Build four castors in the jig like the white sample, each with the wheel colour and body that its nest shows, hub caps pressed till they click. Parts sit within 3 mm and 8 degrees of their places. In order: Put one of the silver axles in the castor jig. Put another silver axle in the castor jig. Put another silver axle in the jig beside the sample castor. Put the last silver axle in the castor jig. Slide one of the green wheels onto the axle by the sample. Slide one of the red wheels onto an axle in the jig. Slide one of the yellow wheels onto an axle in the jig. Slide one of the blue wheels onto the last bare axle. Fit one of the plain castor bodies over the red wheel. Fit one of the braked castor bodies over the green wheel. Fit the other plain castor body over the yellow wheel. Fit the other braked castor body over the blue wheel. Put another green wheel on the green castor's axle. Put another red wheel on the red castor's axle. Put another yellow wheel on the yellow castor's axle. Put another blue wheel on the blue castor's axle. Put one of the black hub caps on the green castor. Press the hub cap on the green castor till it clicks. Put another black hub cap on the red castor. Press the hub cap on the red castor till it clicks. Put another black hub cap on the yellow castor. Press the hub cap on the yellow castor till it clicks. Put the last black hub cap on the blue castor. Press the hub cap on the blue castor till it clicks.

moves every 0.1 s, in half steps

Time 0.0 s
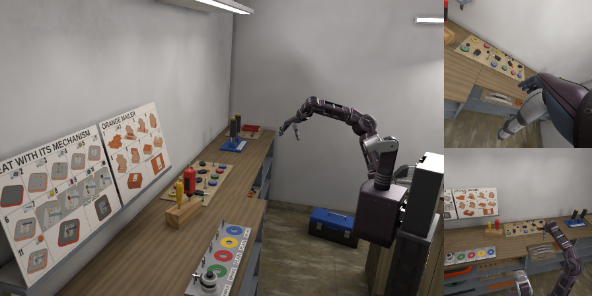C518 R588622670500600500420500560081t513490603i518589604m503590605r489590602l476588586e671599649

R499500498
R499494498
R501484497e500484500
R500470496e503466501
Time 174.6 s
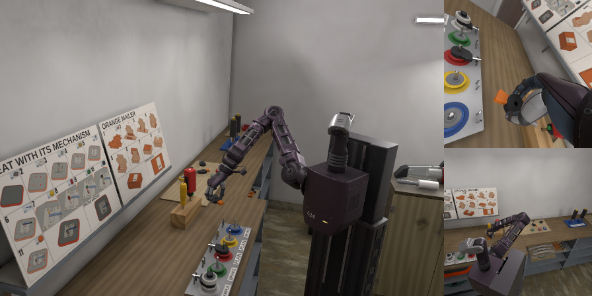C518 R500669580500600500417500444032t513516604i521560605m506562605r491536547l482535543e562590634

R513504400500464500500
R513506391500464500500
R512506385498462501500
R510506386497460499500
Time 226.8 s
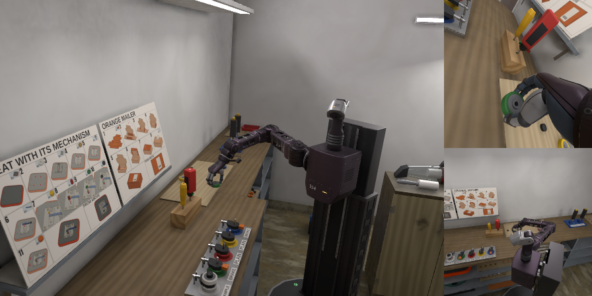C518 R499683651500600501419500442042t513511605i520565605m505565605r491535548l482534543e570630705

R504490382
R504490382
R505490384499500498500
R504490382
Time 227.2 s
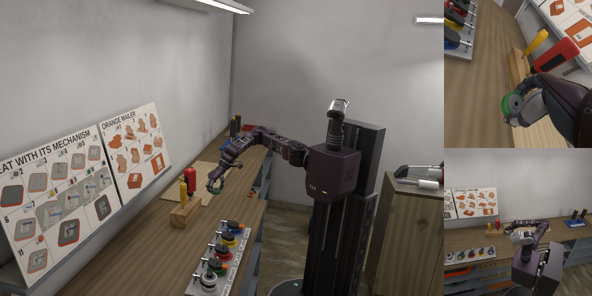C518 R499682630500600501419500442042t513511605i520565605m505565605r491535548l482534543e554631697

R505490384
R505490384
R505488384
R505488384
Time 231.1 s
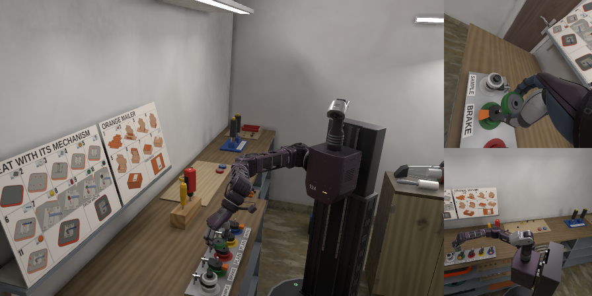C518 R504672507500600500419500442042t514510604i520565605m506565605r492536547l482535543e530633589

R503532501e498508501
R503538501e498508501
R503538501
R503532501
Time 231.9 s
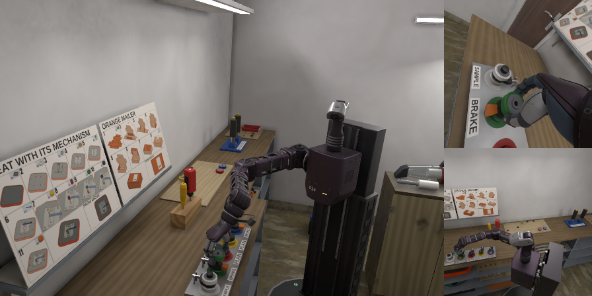C518 R504684507500600500419500442042t514510604i520565605m506565605r492536547l482535543e530638589

R502508499
R503506501
hold
hold
hold
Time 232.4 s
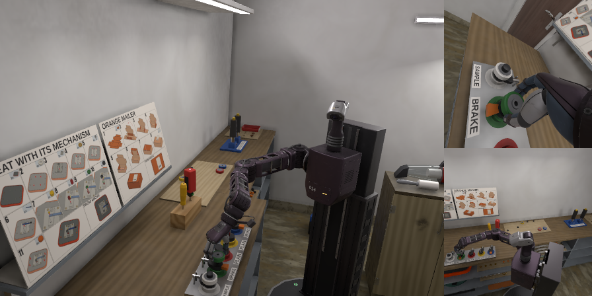C518 R504685507500600500419500442042t514510604i520565605m506565605r492536547l482535543e530639589

R502510499
R502520499
R503520501
R503514501t501518497i499492499m499491498
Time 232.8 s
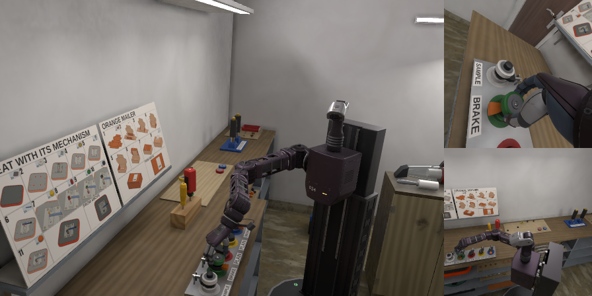C518 R504688507500600500419500442042t514510604i520565605m506565605r492536547l482535543e530641589

R503510501t500506500i500497500m500497500
R502506499t500499500i500501500m500501500
Rt500497500i500503500m501503500
Rt500496500i500505500m500505500
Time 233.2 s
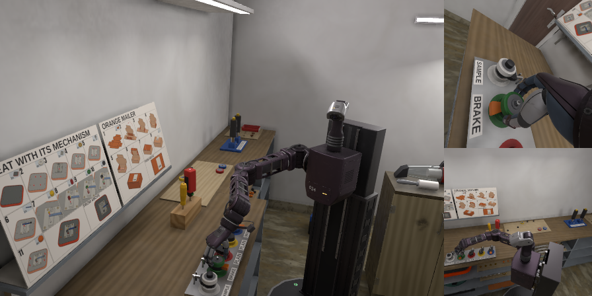C518 R504690507500600500419500442046t514508605i520567605m506567605r492536547l482535543e530642589

Rt499495500i500508500m500508500r500499504l500500502
Rt499497500i500505500m499505500r500499503l500499503
Rt499499500r500498506l501498505
R504486503t499499500i500503500m499503500r500500503l500499503
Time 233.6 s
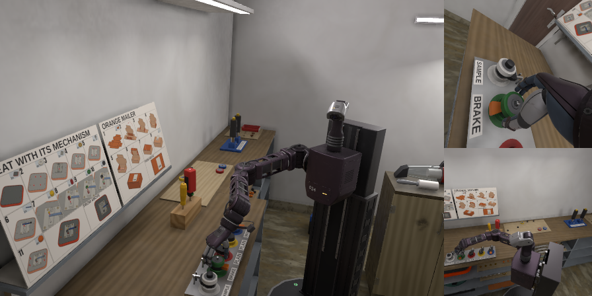C518 R504690507500600500419500442056t513504605i520573605m506573605r492535550l482534545e530642589

R503466505r500501503
R503452523500502500500m500502500r500500502l500500501
R503450552l500500501e468460552
R501460582
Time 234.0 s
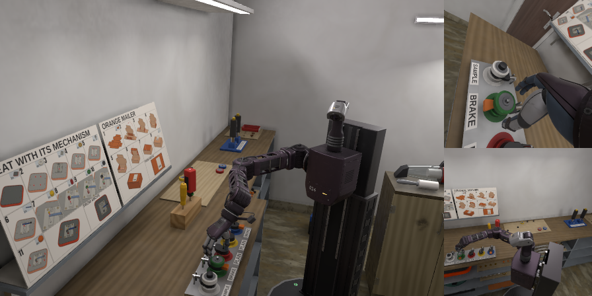C518 R504682512500600500418500442060t513503605i520576605m505575605r492535554l482533548e526637594

R500478605502502499500r500499501l500500501
R502494613502506499500l500500501
R502502617502508499500
R504504616502508499500r500500501l501500501
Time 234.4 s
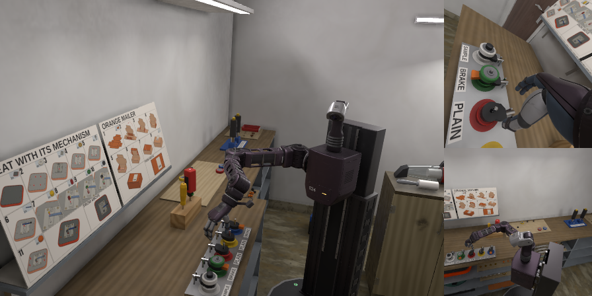C518 R504679534500600500416500445060t512503605i520576605m505575605r492534555l481533549e519635616

R502504617502508499500
R502504617502508499500
R502502617502508499500l500500501
R503502615502508499500
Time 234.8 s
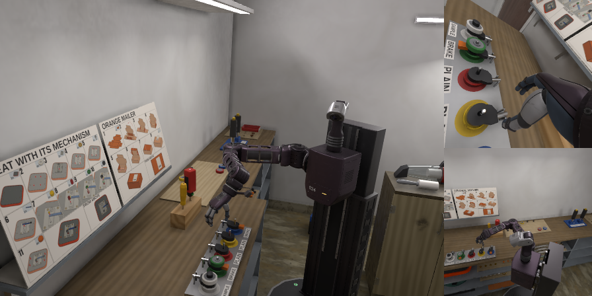C518 R504680559500600500413500450060t512503605i520576605m505575605r492534556l482533550e517636639

R503502615502508499500
R502504617500510500500
R502504617500510500500
R501502615502508499500
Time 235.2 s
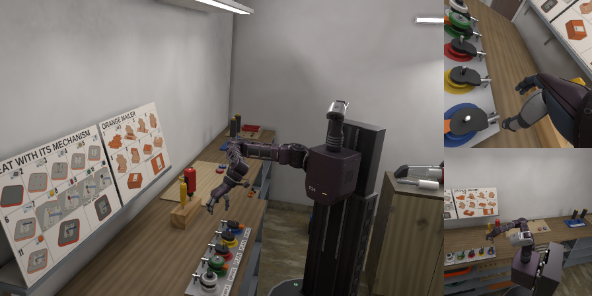C518 R504681582500600499410500456060t512503605i520576605m505575605r492534556l482533550e523636662

R501502615502508499500
R502502613502508499500
R503502615502510499500
R501502615502510499500
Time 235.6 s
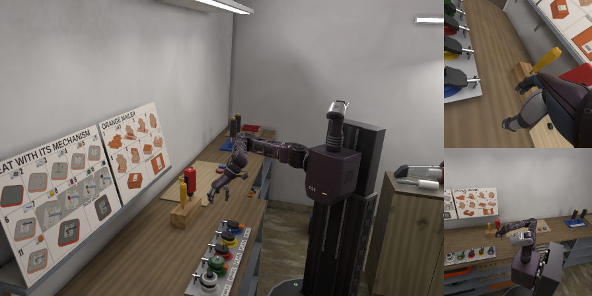C518 R504681607500600500408500461060t512503605i520576605m505575605r492534556l482533550e537635683

R500502614500508500500
R502502613500508500500
R502502613500510500500
R500502614503510501500
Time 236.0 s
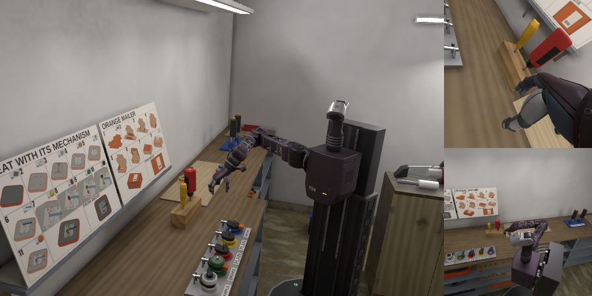C518 R504682631500600500405500467060t512503605i520576605m505575605r492534556l482533550e557633699

R499502612502508499500
R499502612502508499500
R499502612500508500500
R500504614500510500500
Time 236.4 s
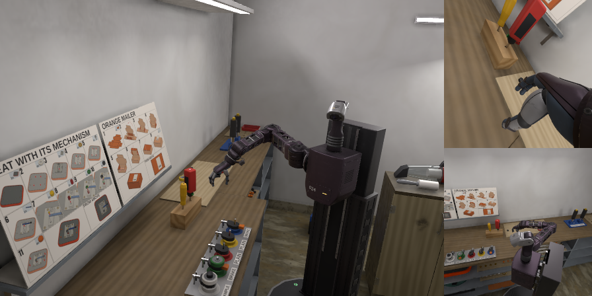C518 R504682654500600500404500473060t512503605i520576605m505575605r492534556l482533550e575629706

R500502614500510500500
R500502614502510499500
R499502612503508501500
R501504611503508501500
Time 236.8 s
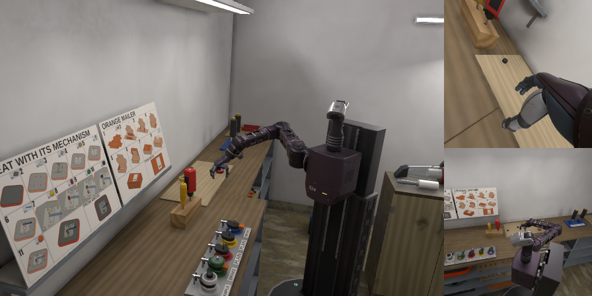C518 R504683679500600500402500479060t512503605i520576605m505575605r492534556l482533550e587625708

R500502614500508500500
R500502614500508500500
R499502612502508499500
R499502610502508499500
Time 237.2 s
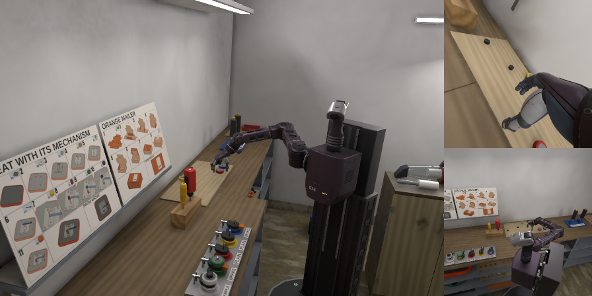C518 R504684700500600500401500484060t512503605i520576605m505575605r492534556l482533550e592627709

R499502612503508501500
R500504609503506501500
R501504606502504499500
R500504594
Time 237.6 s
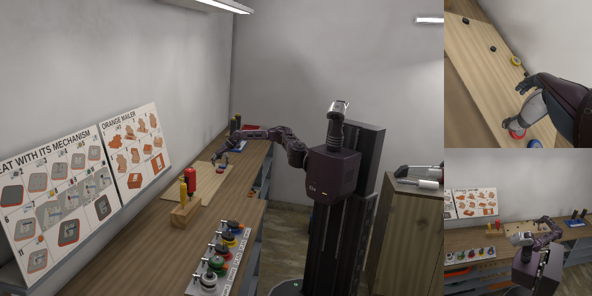C518 R504684726500600500401500490060t512503605i520576605m505575605r492534556l482533550e589633709

R499510579503502501500e455612486
R499518556503502501500e457604485
R501530538
R500524518
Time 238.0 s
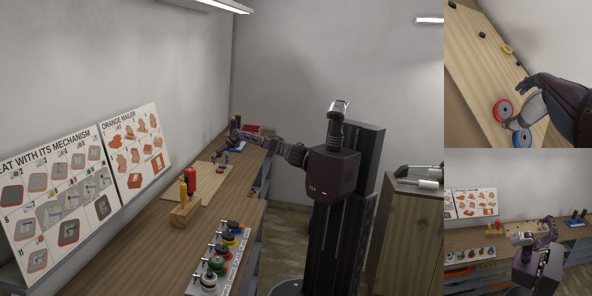C518 R503688739500600499400500490060t512503605i520576605m505575605r492534556l482533550e581648707

R500508504
hold
hold
hold
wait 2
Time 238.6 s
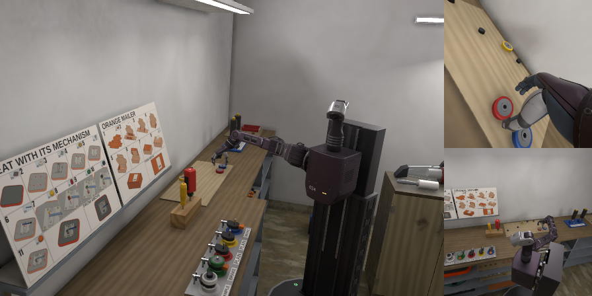C518 R503690740500600501400500491060t512503605i520576605m505575605r492534556l482533550e581649706

R499500494
hold
hold
hold
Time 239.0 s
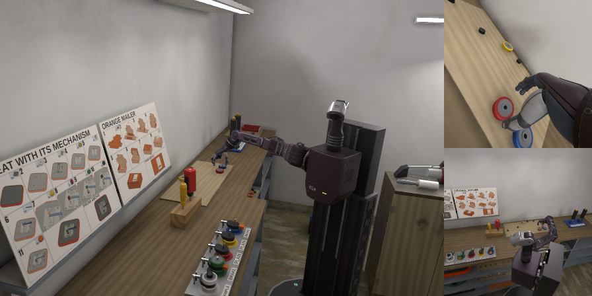C518 R503690739500600501400500491060t512503605i520576605m505575605r492534556l482533550e581649706

R500508496
R499518494498500501500
R498532496
R499538498t500505500i500495500m500495500
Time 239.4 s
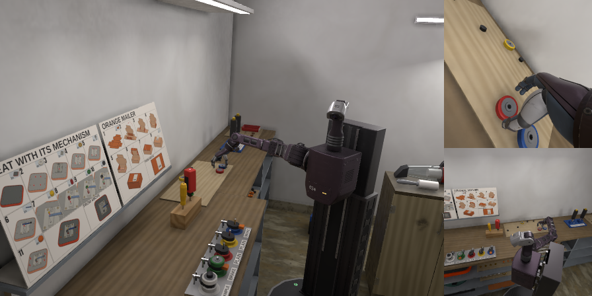C518 R503693739500600500400500491060t512503605i520576605m505575605r492534556l482533550e581651706

R501534497
R500526496i500495500m500495500
R501516497t500504500i500495500m500495500
R501508497t500504500i500495500m500495500
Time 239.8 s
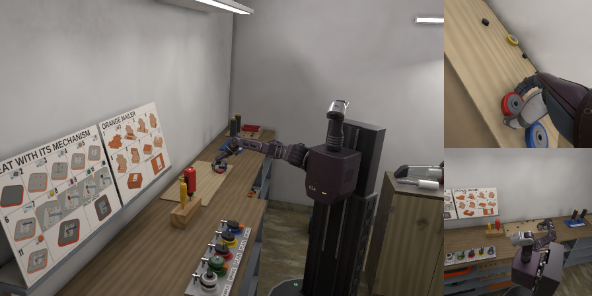C518 R503699739500600500400500491049t513508605i520570605m505570605r492534556l482533550e580654705

Rt500504500i500495500m500495500
Rt500499500i500495500m500498500
Rt500504500i500498500
Rt501513499i499495500m500495499r500500498l500500498
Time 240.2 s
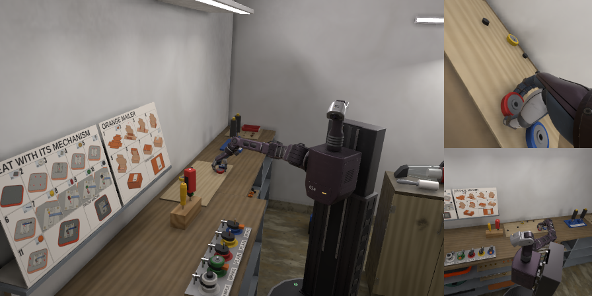C518 R503700739500600500400500491045t512508605i520566606m505567606r492534556l482533550e580654705

Rt502523496i499492498m500490497
Rt502524496i499490498m500489497r500500497l501500498
Rt501524495i499488498m500487497l501501498
R500486496r500500498
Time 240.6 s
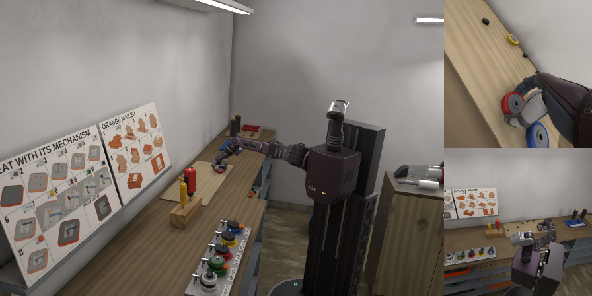C518 R503700739500600500400500491042t513511605i520566605m505566605r492534553l482534547e580654705

R498466492r500500498l500500498
R497450472r500500498l500500498
R494446443
R493454414r500500498l500500498
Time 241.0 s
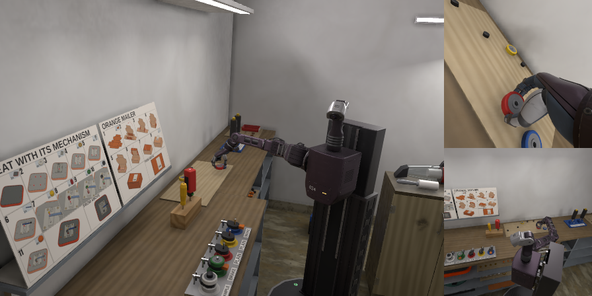C518 R502690732500600500400500491042t513511605i520566605m506566605r492534551l482534545e584650707

R491470395500498500500
R489482387
R489488383499496498500r500501498l500501499
R489490383
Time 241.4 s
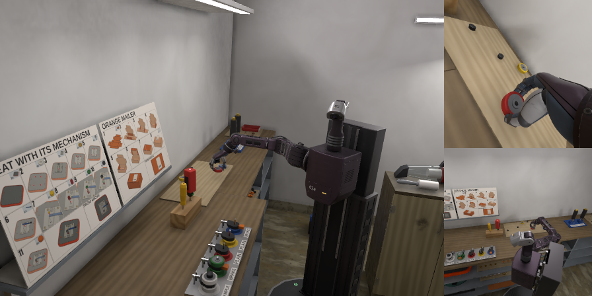C518 R500687712500600500401500489042t513511605i520566605m506566605r492534549l482534544e589648708

R490490380500496500500
R490488380498496501500e484498499
R493488381498496501500e474502497
R493490383497496499500r499501499l500500499e464500495
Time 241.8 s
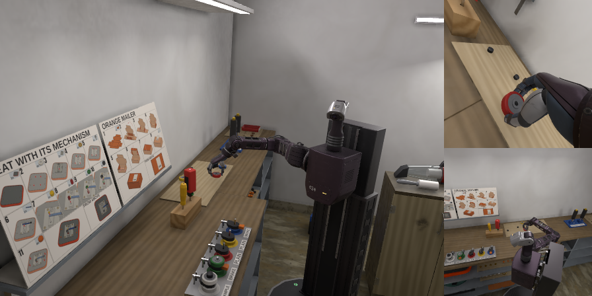C518 R499685688500600500401500487042t513511605i520566605m506566605r492535548l482535544e586646708

R493490383499496498500
R493488383500494500500
R496490384500494500500
R498490383500494500500e435490485
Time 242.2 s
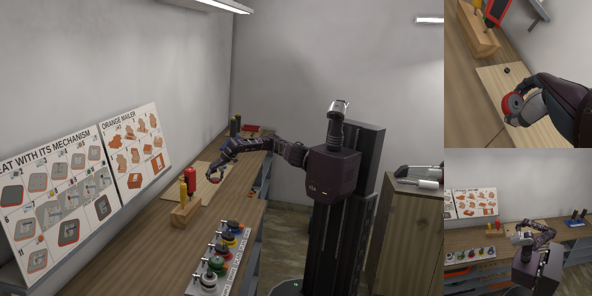C518 R498682661500600501402500483042t513511605i520566605m506566605r491535547l482535543e576644706

R497488381500494500500e424494477
R498488383498494501500
R501488384497494499500
R505490384499494498500
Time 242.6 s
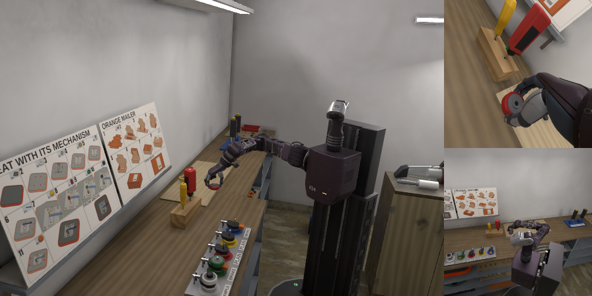C518 R497680637500600500402500479042t513511605i520566605m506566605r491535547l482535543e559641700

R504490382500492500500
R505490384500492500500
R507488383500494500500
R509488384500496500500
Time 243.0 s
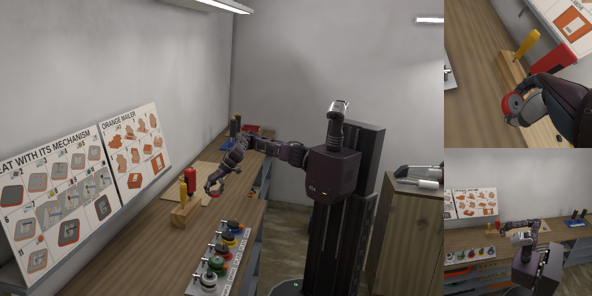C518 R498679616501600500403501474042t513511605i520566605m506566605r491535547l482535543e541635687

R510488381
R511490383e430470403
R512490385e441454398
R515488386498498501500e453440392
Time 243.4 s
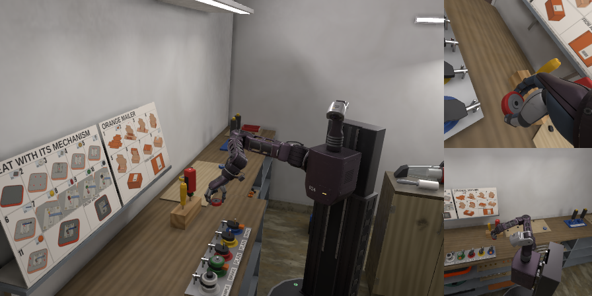C518 R501676589501600500404501474042t513511605i520566605m506566605r491535547l482535543e526628666

R516488383e464434382
R517488385e477432377
R518488386e492432375
R516488387e501450379
